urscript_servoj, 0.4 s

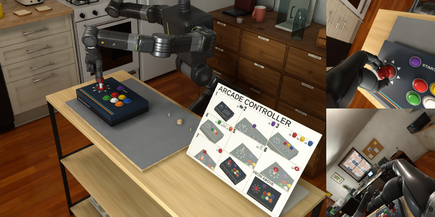R joints 94 52 -25 133 -116 70 -52, 396 -116 468, 34 94 -3, 93 -33 16, 96, tips 15 -12 123, 21 106 124, 4 106 125, -13 107 122, -28 104 102. L joints 111 22 -94 51 114 -95 -78, 607 179 117, 13 35 -93, 30 88 37, 24, tips 21 -27 124, 23 -69 125, 6 -62 125, -10 -43 56, -22 -41 51. Torso joints 200. Camera 1039 1645 909, -39 -75 -54, -89 46 0
servoj([1.6468, 0.9081, -0.4311, 2.3197, -2.0206, 1.2261, -0.9123]) # right
rq_move(0) # right
set_thumb([0.015, -0.012, 0.123]) # right
set_index([0.021, 0.106, 0.124]) # right
set_middle([0.004, 0.106, 0.125]) # right
set_ring([-0.013, 0.107, 0.122]) # right
set_little([-0.028, 0.104, 0.102]) # right
servoj([1.9392, 0.3809, -1.6471, 0.8828, 1.9911, -1.6524, -1.3670]) # left
rq_move(192) # left
set_thumb([0.021, -0.027, 0.124]) # left
set_index([0.023, -0.069, 0.125]) # left
set_middle([0.006, -0.062, 0.125]) # left
set_ring([-0.010, -0.043, 0.056]) # left
set_little([-0.022, -0.041, 0.051]) # left
set_torso([0.200])

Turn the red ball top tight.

servoj([1.6473, 0.9083, -0.4305, 2.3208, -2.0202, 1.2270, -0.9114]) # right
servoj([1.9437, 0.3790, -1.6450, 0.8803, 1.9950, -1.6709, -1.3721]) # left
rq_move(186) # left
set_thumb([0.021, -0.026, 0.124]) # left
set_index([0.023, -0.070, 0.126]) # left
set_middle([0.006, -0.063, 0.125]) # left
set_ring([-0.011, -0.043, 0.055]) # left
set_little([-0.021, -0.041, 0.051]) # left
